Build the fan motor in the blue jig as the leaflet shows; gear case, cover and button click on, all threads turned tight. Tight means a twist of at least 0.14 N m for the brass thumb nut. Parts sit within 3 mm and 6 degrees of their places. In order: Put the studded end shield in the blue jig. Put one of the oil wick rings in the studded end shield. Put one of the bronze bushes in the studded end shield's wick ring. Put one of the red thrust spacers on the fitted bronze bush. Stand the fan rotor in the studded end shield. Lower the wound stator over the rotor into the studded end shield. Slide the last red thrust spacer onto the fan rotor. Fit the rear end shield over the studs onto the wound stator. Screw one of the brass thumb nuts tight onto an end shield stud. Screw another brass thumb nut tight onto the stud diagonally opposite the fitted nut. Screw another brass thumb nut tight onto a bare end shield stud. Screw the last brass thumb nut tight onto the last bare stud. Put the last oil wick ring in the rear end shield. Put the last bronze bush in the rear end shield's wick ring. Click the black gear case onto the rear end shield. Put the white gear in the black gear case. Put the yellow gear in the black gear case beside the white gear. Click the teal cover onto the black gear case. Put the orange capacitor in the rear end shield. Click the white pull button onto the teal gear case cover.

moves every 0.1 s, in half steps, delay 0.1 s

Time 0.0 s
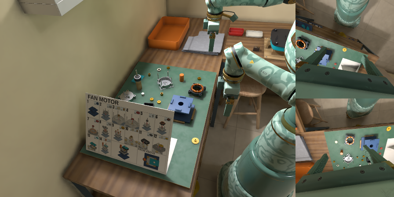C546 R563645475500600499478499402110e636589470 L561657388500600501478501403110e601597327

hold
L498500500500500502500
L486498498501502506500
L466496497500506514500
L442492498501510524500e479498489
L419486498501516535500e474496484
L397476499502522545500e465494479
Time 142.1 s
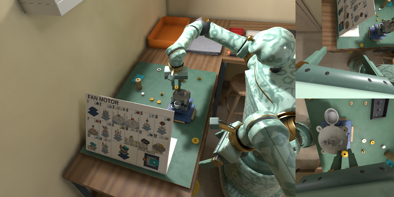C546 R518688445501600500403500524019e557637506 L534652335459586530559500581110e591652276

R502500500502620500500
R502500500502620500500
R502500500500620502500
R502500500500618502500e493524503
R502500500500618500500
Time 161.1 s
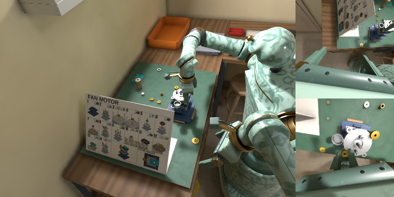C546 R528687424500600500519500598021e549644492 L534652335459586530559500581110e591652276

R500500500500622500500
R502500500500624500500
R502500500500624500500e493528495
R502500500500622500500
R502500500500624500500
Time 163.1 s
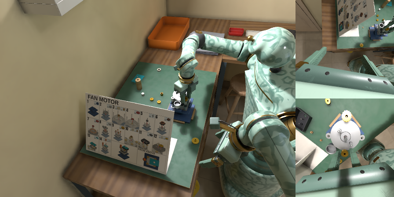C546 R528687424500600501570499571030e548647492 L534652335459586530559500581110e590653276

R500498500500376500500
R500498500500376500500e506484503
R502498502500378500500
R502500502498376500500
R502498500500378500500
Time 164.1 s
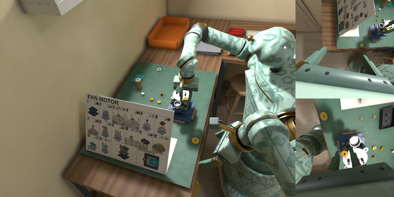C546 R528687424500600501400500502030e552636492 L534652335459586530559500581110e591652276

R500500500500376498500
R502498500500376500500e502494500
R502498500498378500500
R502498500500376500500
R500498500500376500500
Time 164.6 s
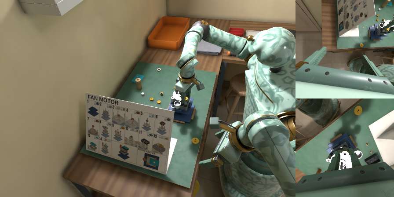C546 R528688424500600500454500411030e553633492 L534652335459586530559500581110e591652276

R500500500500378500500
R500500500500384498500
R502498500500424500500
R502498500
R502500500500496500500
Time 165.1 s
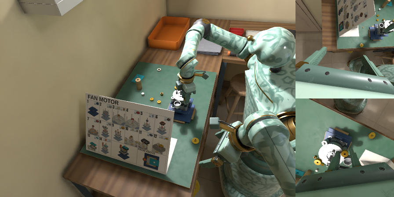C546 R528687424500600500529500404030e554631492 L534652335459586530559500581110e591652276

R500500500
hold
R502498500500504500470
R502498500500520500500
R502500500500542500500
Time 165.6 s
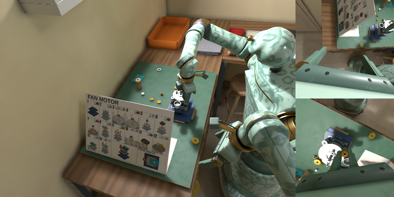C546 R528688424500600500526500404021e554631491 L534652335459586530559500581110e591652276

R502500500500578500500
R502500500500606500500
R502500500500620500500
R502500500500622500500
R502500500500622500500e492514501
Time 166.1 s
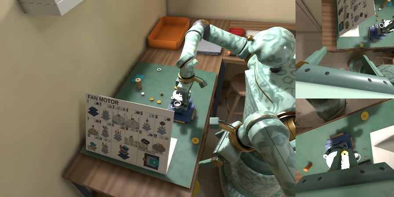C546 R528688424500600500448500415021e553633492 L534652335459586530559500581110e591652276

R502500500502624500500
R502500500502624500500
R502500500500624500500
R500500500500624500500
R500500500500622500500e494518501
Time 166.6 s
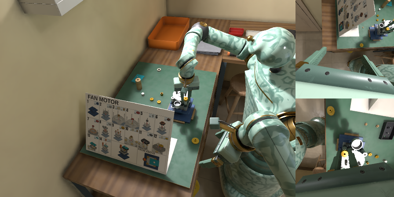C546 R528688424500600500400500509021e552636492 L534652335459586530559500581110e590653276

R500500500500624500500
R500500500500624500500
R500498500500624500500
R500498500500624500500
R500498500502624500500e492526499
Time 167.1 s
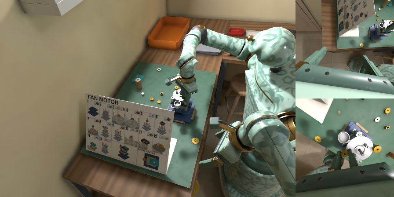C546 R528688424500600500464500593021e551640492 L534652335459586530559500581110e591652276

R500498500502624500500
R500500500500624500500
R500500500500622500500
R500500500500624500500
R502500500500624500500
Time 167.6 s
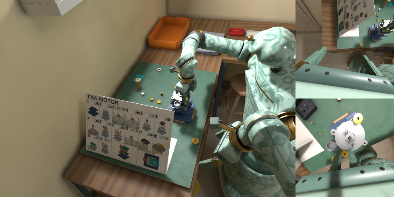C546 R528688424500600500567500574021e549646492 L534652335459586530559500581110e591652276

R502498500500622500500
R502498500500624500500
R502498500500624500500
R502498500500616500500
R502498500500574500500
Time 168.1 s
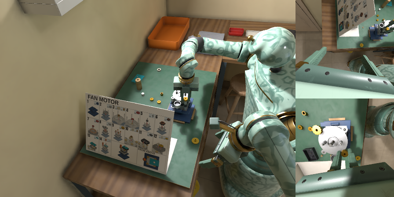C546 R528688424500600500593500464021e547653491 L534652335459586530559500581110e591652276

R502498500500530500500
hold
hold
R502498500500480500510
R502498500500454500509
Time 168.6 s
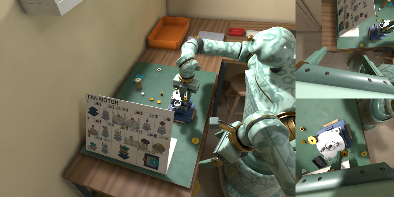C546 R528688424500600500590500456029e547653491 L534652335459586530559500581110e591652276

R502498500500422500500e502488502
R500498500500394500500
R500500500500380500500
R500498500500376500500
R502498500500378500500
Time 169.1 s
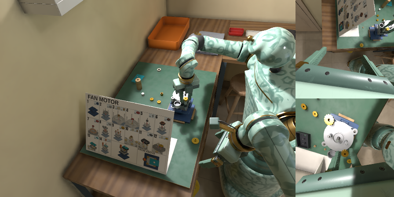C546 R528688424500600500590500544030e548648492 L534652335459586530559500581110e590653276

R502498500500376500500
R502500500500376500500
R502498500500376500500
R500498500498376500500e506484503
R500498500498378500500
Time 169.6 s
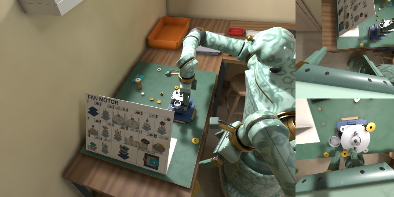C546 R528687424500600500500500600030e550642492 L534652335459586530559500581110e591652276

R502500502500376500500
R502500502500376500500
R500498500500376500500
R500498500500378500500
R502498500500376500500e504490501
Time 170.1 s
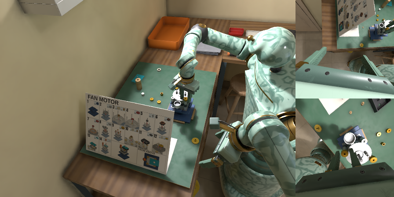C546 R527688424500600501416500555030e551638492 L534652335459586530559500581110e591652276

R502498500500376500500
R502500500500376500500
R500500500500376500500
R500498500500376498500
R500498500500378498500
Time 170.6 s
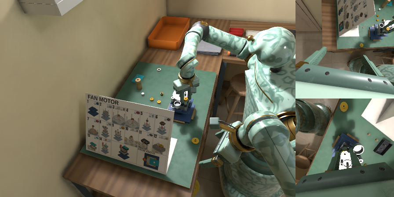C546 R528688424500600501414500449030e552635492 L534652335459586530559500581110e591652276

R502498500500378500500
R502500500500376500500
R502498500500376500500
R500498500500384500500
R500500500500426500500
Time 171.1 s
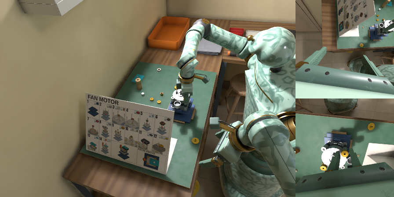C546 R528688424500600501507501400030e554631491 L534652335459586530559500581110e591652276

hold
R502498500500496500500
R502498500
R502498500500504500470
R502500500500520500500
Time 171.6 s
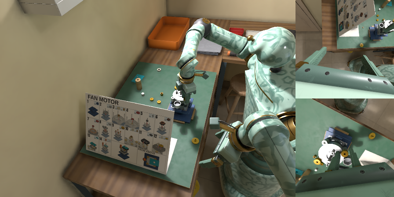C546 R528688424500600501529501404029e554631491 L534652335459586530559500581110e591652276

R502500500500542500500
R502500500500578500500
R502500500500606500500e493516503
R502500500500622500500
R502500500500624500500
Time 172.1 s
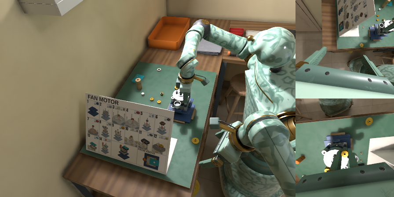C546 R528688424500600501457501410021e553633492 L534652335459586530559500581110e590653276

R502500500500622500500
R502500500500624500500
R502500500500624500500
R502500500500624500500
R502500500500622500500
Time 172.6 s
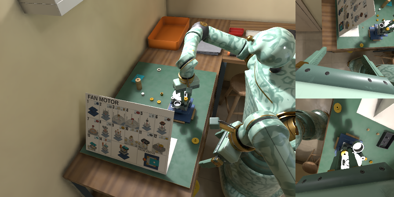C546 R528688424500600500401500488021e552635492 L534652335459586530559500581110e590653276

R502500500500622502500
R502500500500622502500
R502500500500624500500
R502500500500624500500e492522499
R502500500500624500500
